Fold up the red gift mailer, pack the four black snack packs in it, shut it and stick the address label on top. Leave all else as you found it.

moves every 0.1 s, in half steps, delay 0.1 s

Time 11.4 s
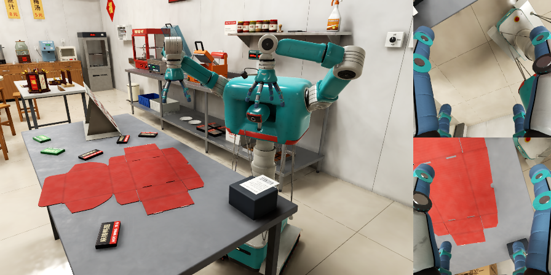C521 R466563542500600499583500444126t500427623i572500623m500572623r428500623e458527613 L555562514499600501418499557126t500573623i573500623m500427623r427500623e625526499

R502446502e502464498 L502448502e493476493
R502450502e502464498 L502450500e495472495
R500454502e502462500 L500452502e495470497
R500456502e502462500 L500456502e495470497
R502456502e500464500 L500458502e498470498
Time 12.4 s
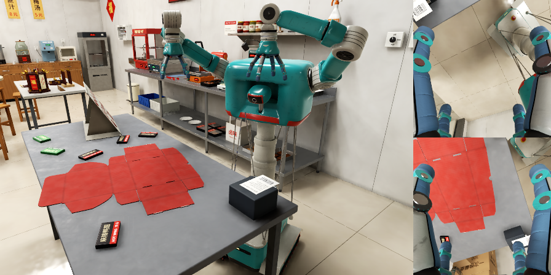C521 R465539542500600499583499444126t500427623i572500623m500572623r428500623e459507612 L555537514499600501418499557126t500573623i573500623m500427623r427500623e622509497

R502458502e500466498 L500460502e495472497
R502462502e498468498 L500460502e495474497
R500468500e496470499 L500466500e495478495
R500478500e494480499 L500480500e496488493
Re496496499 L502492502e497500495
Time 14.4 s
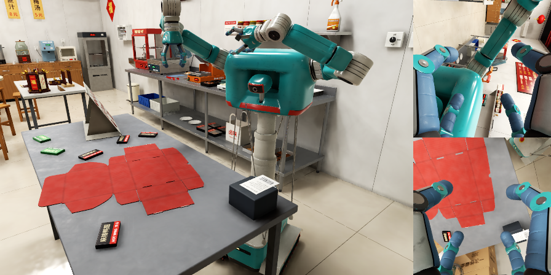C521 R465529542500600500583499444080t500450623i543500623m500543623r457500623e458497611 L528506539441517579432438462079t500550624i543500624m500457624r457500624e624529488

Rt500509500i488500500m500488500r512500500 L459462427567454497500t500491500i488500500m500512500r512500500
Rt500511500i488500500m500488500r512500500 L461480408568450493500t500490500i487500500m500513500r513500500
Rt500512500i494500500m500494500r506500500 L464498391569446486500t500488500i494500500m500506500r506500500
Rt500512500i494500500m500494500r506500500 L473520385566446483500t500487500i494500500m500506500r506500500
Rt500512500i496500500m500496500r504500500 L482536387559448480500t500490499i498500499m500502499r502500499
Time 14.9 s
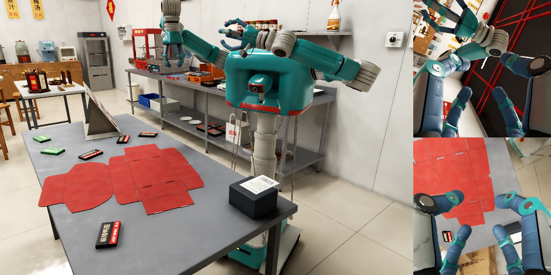C521 R465529542500600500583500444050t500465623i528500623m500528623r472500623e458497611 L516500513410482541461487409049t500535624i528500624m500472624r472500624e631535488

Rt500508497i485500495m500485495r515500495 L493556391556452475500t500491497i484500494m500516494r516500494
Rt500503500i498500500m500498500r502500500 L502572396555454471500t500496500i498500500m500502500r502500500
Rt500507497i490500496m500490496r510500496 L512584406553456469500t500491497i488500495m500512495r512500495
R508500498497496496500t500516494i481500490m500481490r519500490 L521592420549460468500t500482492i478500488m500522488r522500488
R545510479480474473500t500501500i501500500m500501500r499500500 L531608431548460464500t500501501i505500502m500495502r495500502
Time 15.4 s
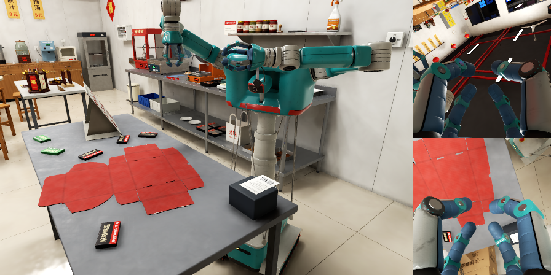C521 R466529542501600499583499444028t500477622i518500621m500518621r482500621e458497611 L515520483400499492507542409026t500522621i517500620m500483620r483500620e641520489

R584520459464450450500t500495503i510500504m500510504r490500504 L543622438549460458500t500506503
R595514453456448445500 L548616454545466458500m500484507
R589500456453456448500i509500503m500509503r491500503 L549604470540472464500
R586482458449466447500 L556606485539474462500
R575472465447474449500 L562604496537476460500r499500500
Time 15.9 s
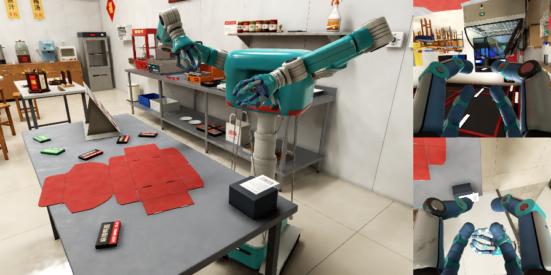C521 R488531530547585474586449489035t500476623i524500623m500524623r476500623e452508611 L527553469414542470551563442034t500524623i524500623m500477623r476500623e640503495

R543478481465486468500 L543564500523484473500
R515490495
hold
L502498502
hold
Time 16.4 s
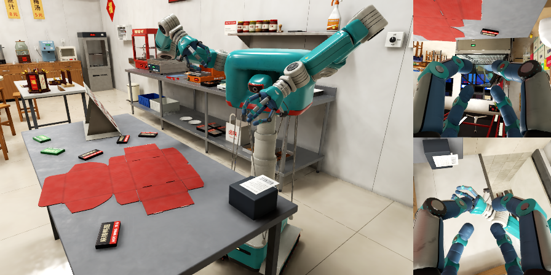C521 R496528526564567463574434508036t500475623i524500623m500524623r476500623e449517612 L535565468425559470566561457035t500524623i524500623m500476623r476500623e634494499

hold
L500496502
R503496504 L501494504
hold
hold
hold
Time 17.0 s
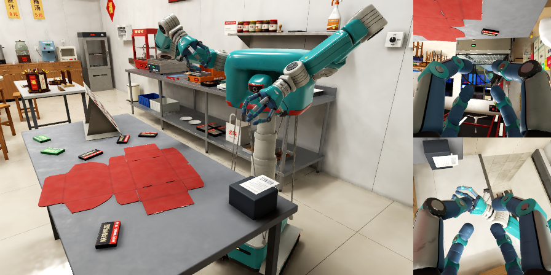C521 R496528526564568463574434508036t500475623i524500623m500524623r476500623e449517612 L535565469425559470566561456035t500524623i524500623m500476623r476500623e634494499

R509488494488498490500 L517516505509496492500
R516478487478498482500 L530534508515492483500
R517474484475500478500 L533540512516492480500
R519474484473500479500 L535540511516492480500
R519476482474500481500 L536538509515492483500
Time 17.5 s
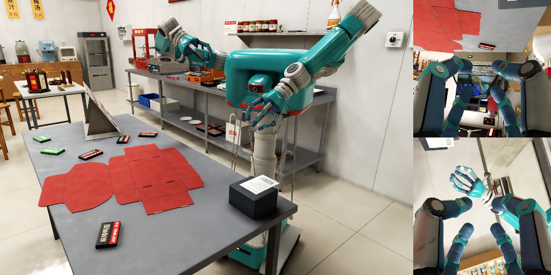C521 R499524523571555456567428518036t500475623i524500623m500524623r476500623e448521613 L540571470433569472574558465035t500524623i524500623m500476623r476500623e629489502

R512480487481502485500 L528526507511492485500
R503484493488504490500 L518516507508494490500
R499488494490504492500 L516510507507498493500e511510492
R499488494490504492500 L518512507506498491500e524518485
R501488494491506494500 L518514511508498490500e527520482
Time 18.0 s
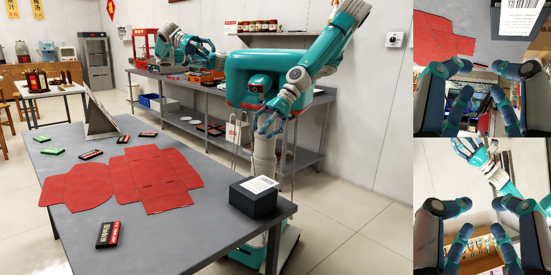C521 R501519519576537447558424529036t500475623i524500623m500524623r476500623e447527613 L546579472443578475582552475035t500524623i524500623m500476623r476500623e624486505

R499488494491506494500 L517514513509500492500e523520483
R499488494491504494500 L516510509507498493500
R499490494491504494500 L516510507507496493500
R499488494491506494500 L516512507507498493500e518518488
R499488494490506492500 L516512509507498493500e518522486
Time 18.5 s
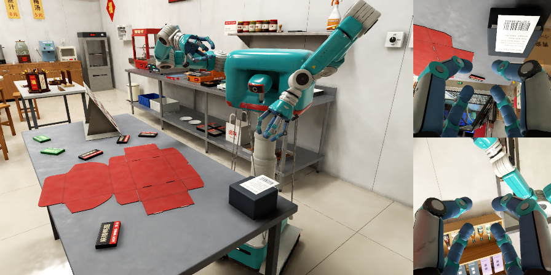C521 R500517517575527440554423533036t500475623i524500623m500524623r476500623e446530614 L551583474450584480586547480035t500524623i524500623m500476623r476500623e629490501

R501488494492504491500 L516510509507498493500e514518489
R499488494493504493500 L516510507507498493500e511516492
R495488493491506494500 L518512509506496491500e515516491
R467488476481530485500 L546532527518494478500e531538480
R431488459471556475500 L581552547531492461500e538550476
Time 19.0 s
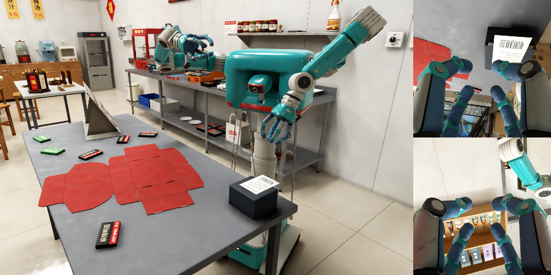C521 R499514514574517434551422537036t500475623i524500623m500524623r476500623e446533615 L556588476457589485590541485035t500524623i524500623m500476623r476500623e634495498

R428500465478554480500 L576544546529492464500
R446512484492538491500 L549522531520496478500
R458516494500528498500 L533510524513498485500
R464520495504524497500 L531508522511498485500
R466522494504524497500 L531510520511498485500
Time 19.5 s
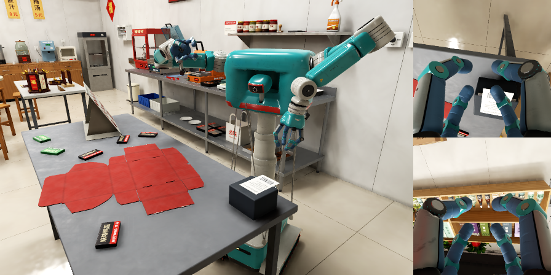C521 R482515506542498409554420527036t500475623i524500623m500524623r476500623e443530624 L572597486482598504598518496035t500524623i524500623m500476623r476500623e640503495

R462524495506524499500 L528510517512500487500
R460534502511524502500 L516504511507500493500
R456546507515526503500e524418507
R453552509517528503500e523436502
R452564514523528504500e524444497 L500496502e504506497
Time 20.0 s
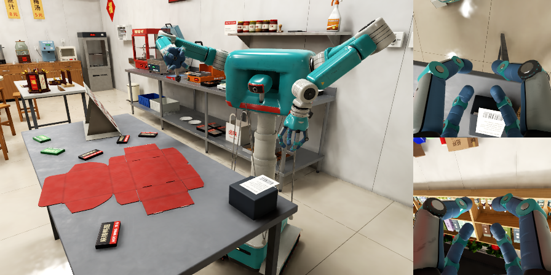C521 R472524506521505402558419508036t500475623i524500623m500524623r476500623e447508628 L578599490491599512600509498035t500524623i524500623m500476623r476500623e640504494

R452588526534530507500e535434489
R453608540545530511500
R458616557553524512500
R468610565553518510500
R482586561544512507500
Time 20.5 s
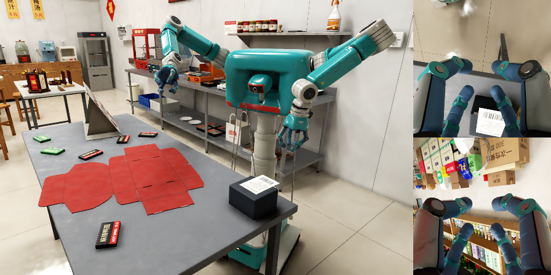C521 R458550514494539408561429466036t500475623i524500623m500524623r476500623e457490624 L578599490491599511600509498035t500524623i524500623m500476623r476500623e641504494

R490564553538506507500e532470477
R495556548534502506500e512490489
R502552549531500504500e500502498 L500498502
R504548550531498502500e496504503
R505542548531496502500e495506503
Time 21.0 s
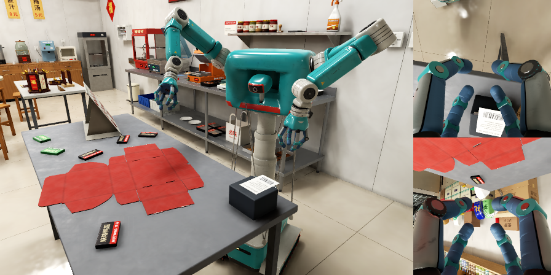C521 R455571529486568428563449441036t500475623i524500623m500524623r476500623e463484620 L578599490491599511600509498035t500524623i524500623m500476623r476500623e641504494

R508542549529496502500e494506501
R511544557533492502500e495506503
R513544567537490501500e491508506
R516542570537488501500e482516514
R521544586543484500500e463538530
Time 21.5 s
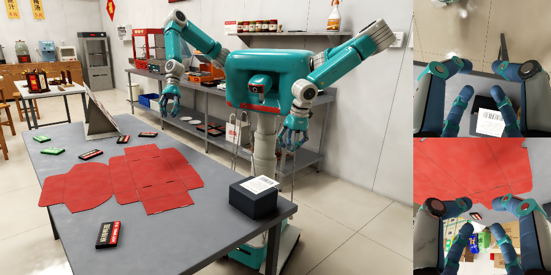C521 R457584544488586451567470432036t500475623i524500623m500524623r476500623e461486622 L578599490491599511600509498035t500524623i524500623m500476623r476500623e641505494

R529548606554476495500e448558545
R533542616557472491500e450566547
R532530610553470489500e459562541
R524514579537478493500e474542525
R509502535e490518510
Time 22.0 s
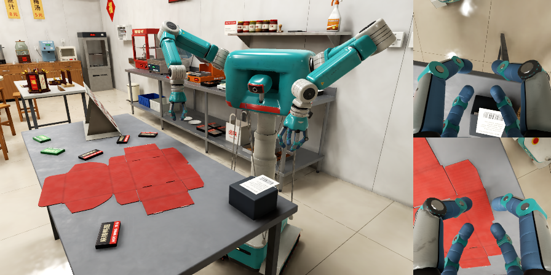C521 R465596573499600494580497440036t500475623i524500623m500524623r476500623e449500633 L578599490491599511600509498035t500524623i524500623m500476623r476500623e641505494

R502498508
hold
hold
hold
R500498500
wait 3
B500500497
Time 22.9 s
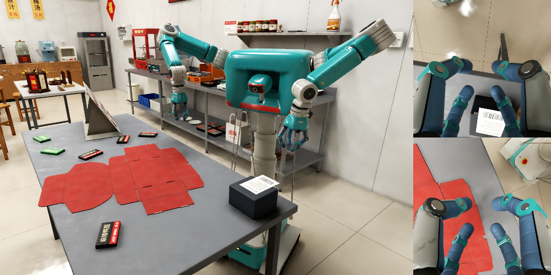C521 R466597577501600501582500443036t500475623i524500623m500524623r476500623e448502634 L578599490491599511600509498035t500524623i524500623m500476623r476500623e641504494

B499500489
B498500476
L501496504 B497499463
B497498453
R500498502 L498498500 B496497445
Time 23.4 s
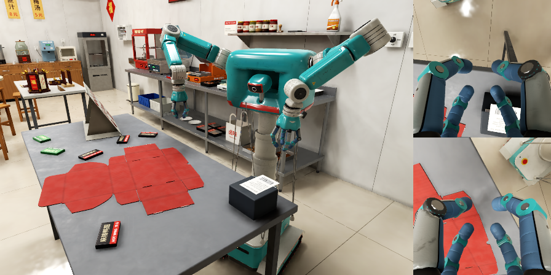C521 R465597587501600501578500437036t500475623i524500623m500524623r476500623e451502643 L569599491492599512599510490035t500524623i524500623m500476623r476500623e634504491

B496496436
R498498502 B495494429
B495492425
L500498500 B494489420
B494487418
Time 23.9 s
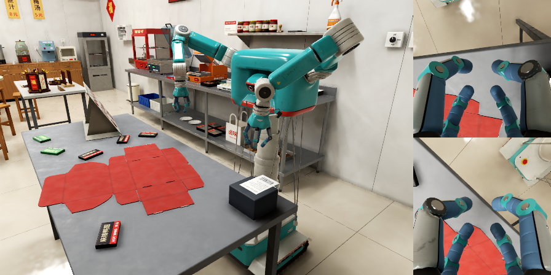C521 R465597616501600501560500420036t500475623i524500623m500524623r476500623e464502672 L543599497495599514594510466035t500524623i524500623m500476623r476500623e608505482

B494485419
L500498502 B495482422
B495480427
B495478433
B496475439
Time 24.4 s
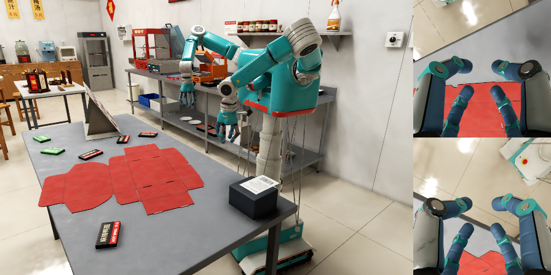C521 R472597645501600500538500407036t500475623i524500623m500524623r476500623e487502701 L517599511499599514582509443035t500524623i524500623m500476623r476500623e575505480

B498474444
B500472453
L500498500 B503471466
hold
R500498498 L502498498 B509469506
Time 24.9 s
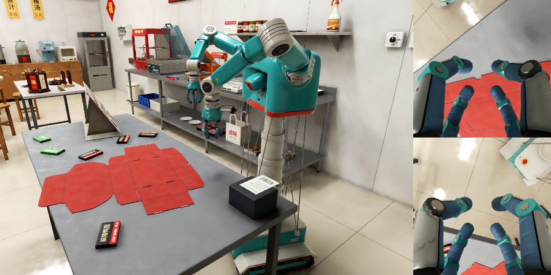C521 R481597663501600500523500403036t500475623i524500623m500524623r476500623e505502716 L504599523501599514572509431035t500524623i524500623m500476623r476500623e554505483

R501496496 B519469519
B531469539
R493500497 L495500497 B541471556
R495500495502498500500 B550472567
L502500498 B558475575
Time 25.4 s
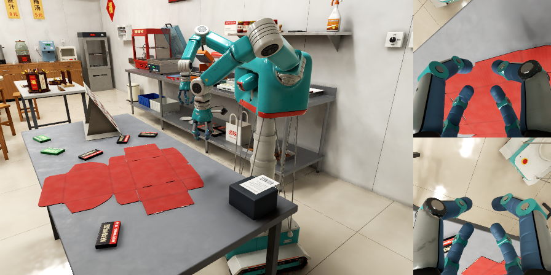C521 R465597655501600500526500404036t500475623i524500623m500524623r476500623e492502712 L494599516500599514574509434035t500524623i524500623m500476623r476500623e545504479

R498498498 B563478579
L500500498 B566481582
B566484582
B563486577
B557489570
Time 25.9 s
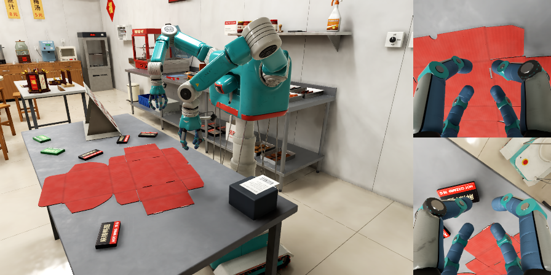C521 R428597623501600501545501411036t500475623i524500623m500524623r476500623e444502684 L483599492498599514586509449035t500524623i524500623m500476623r476500623e540505466

B550491564
B540492555
B527494546
L505494503 B514495535
hold
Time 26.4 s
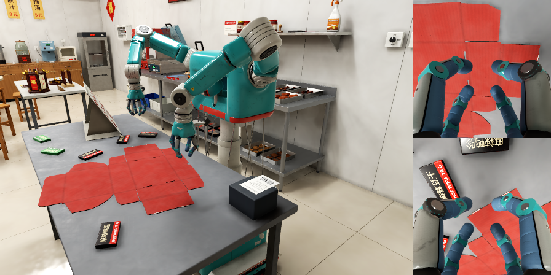C521 R407597598501600501557501418036t500475623i524500623m500524623r476500623e413502660 L479600476496599514592509461035t500524623i524500623m500476623r476500623e539505457

R505496505
L498496502
hold
hold
hold
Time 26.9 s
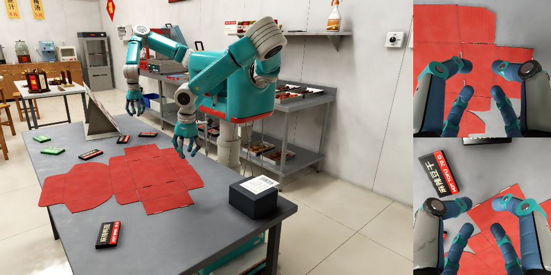C521 R407597596501600501558501419036t500475623i524500623m500524623r476500623e410502656 L481599475496599514592509463035t500524623i524500623m500476623r476500623e542505457

hold
L500498502
hold
R505498497500504500500 B500500500
R538498474497534496500
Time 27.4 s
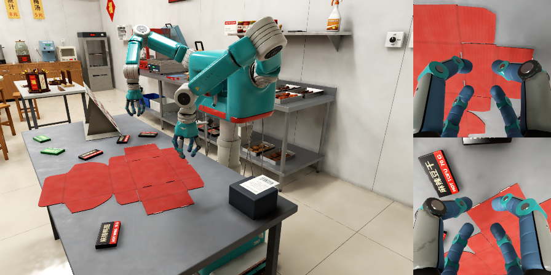C521 R407597596501600501558501418036t500475623i524500623m500524623r476500623e410502656 L481599476496599514592509463035t500524623i524500623m500476623r476500623e542505457

R573500447493568493500
R589500433493582493500e498484431
R591500433492586491500e503480424
R587500436492584491500e507484421
R584500440492580491500e511486420
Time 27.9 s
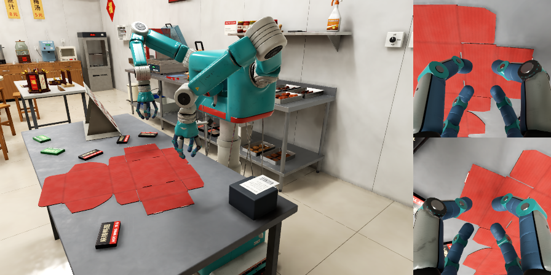C521 R427598581505600493496493400036t500475623i524500623m500524623r476500623e409499642 L481599476496599514592509463035t500524623i524500623m500476623r476500623e542505457

R564500455495560493500e512490436
R531498480497530496500
hold
R500498502
hold
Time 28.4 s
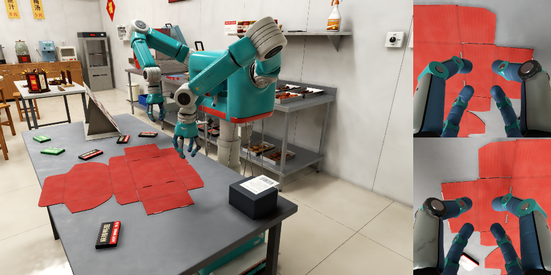C521 R438598573505599487462490408036t500475623i524500623m500524623r476500623e412497629 L481599476496599514592509463035t500524623i524500623m500476623r476500623e542505457

hold
R513536504496500499500 L515536501505500503500
R528576507491500498500 L529576502507500505500
R536592507489500496500 L535594501509500504500e508562478
R536590507489498496500 L531590502509498504500e508564480
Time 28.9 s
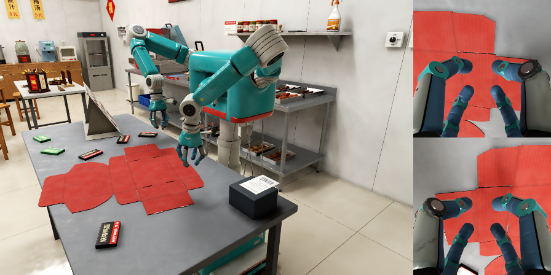C521 R441609573507598483462487409036t500475623i524500623m500524623r476500623e410503625 L485610476493598518592513463035t500524623i524500623m500476623r476500623e542510455

R530584508491498496500 L525580503507498505500
R523574504493500497500 L519572504505500503500
R512560500 L511558504
R504546499498500500500 L503544504500500502500
R502534500 L500532502
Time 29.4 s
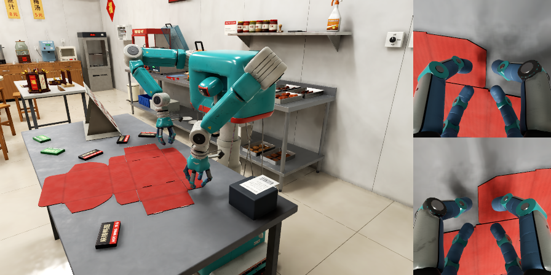C521 R447630574509597478462483409036t500475623i524500623m500524623r476500623e404527621 L489631476491597522592517465035t500524623i524500623m500476623r476500623e542524452

R502524502 L502522502
R502512500 L502512502
Lt500502501
Lr498500501
Rt500498501 Lt500503502
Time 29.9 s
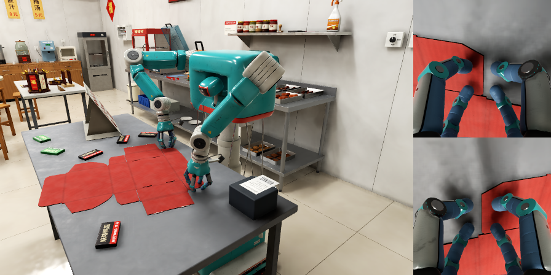C521 R448634574509597478462483409034t500477622i524500623m500524623r477500622e404532621 L489634476490597522592517465033t500523622i524500623m500476623r477500622e540528452

Rr498500501
R500504492504500501500t500497501e507494474 L497506507497500496500t500504503r497500502
R501504485509500504500e512492459 L492504512493500495500
R503504483e508500468 L491504514493500497500e484504503
R503502485t500498502r498500502 L493504516498500500500t500503502r497500501
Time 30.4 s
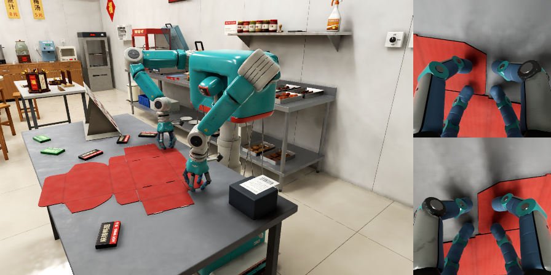C521 R448634572507598482462486408035t500476622i524500623m500524623r476500623e405531616 L488634477493598517592513464035t500525623i524500623m500476623r476500623e537526453

R504502489500500500500 L496504513
R502502491r498500501 L498506511
R501504496t500498501r498500501 Lr499500500
Lt500502501
Rr498500501 Lr500500499
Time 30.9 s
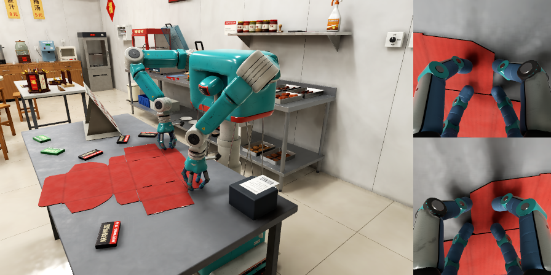C521 R449634571507598483462487408036t500476623i524500623m500524623r476500623e406530613 L487633479493598516592513464036t500525624i524500623m500476623r474500624e536527453

Lr501500500
R500502498496500499500 L501504504504500501500
R500496500482500493500 L502498502518500507500t500502500r501500500
R498488502469500488500 L504492499531500514500
R499482504464500485500 L505486497536500517500t500501500r502500499
